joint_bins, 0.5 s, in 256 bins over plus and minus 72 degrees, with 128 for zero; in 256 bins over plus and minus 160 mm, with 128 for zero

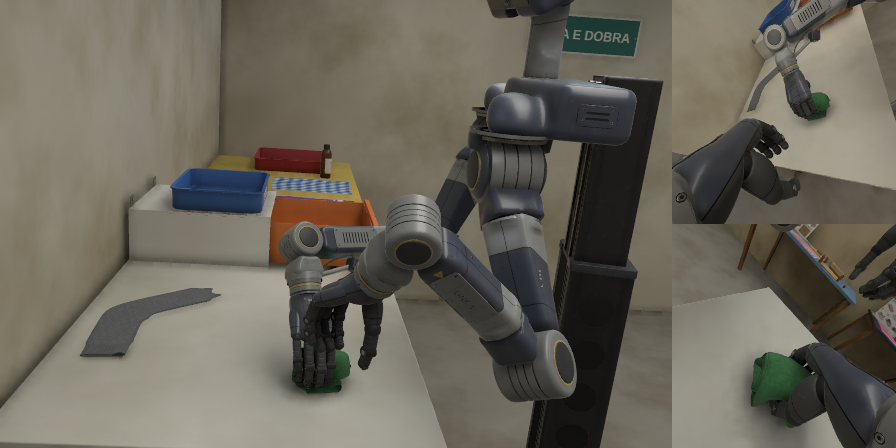R joints -45 43 2 53 35 -86 -76, 358 223 818, 0 0 -100, -49 87 0, 38, tips 16 24 123, 21 75 125, 4 78 125, -13 78 122, -28 79 109. L joints 106 39 -48 109 79 -115 -55, 272 421 971, 0 0 -100, -77 64 0, 46, tips 15 -16 124, 21 -77 125, 4 -77 125, -12 -78 121, -28 -80 109. Torso joints 593. Base. Camera 147 1213 1374, 19 -95 -27, -97 -21 7

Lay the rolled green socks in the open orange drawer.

128 129 128 133 128 122 132 8 128 135 127 128 120 128 128 120 128 128 120 128 128 120 128 128 128 128 128 128 128 128 123 128 128 128 128 128 128 128 128 128 128 128 128 128 128 128 128 128 128 128
